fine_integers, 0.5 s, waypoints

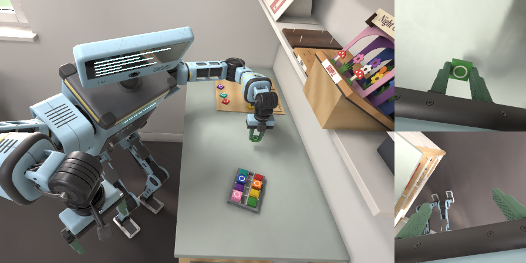R 466 -372 270, 0 0 -100, 0 -100 0, 110. L 530 353 70, 0 0 -100, 77 64 0, 33. Base. Camera 782 -451 856, -42 58 -70, 78 63 5
46644,-37199,27021,31402,3,1,11000,52979,35348,6963,13395,28401,53,3332,0,0,0

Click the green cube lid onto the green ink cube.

46626,-37215,27049,31415,3,9,11000,62624,17668,7249,16835,26512,18,2374,1,-1,1
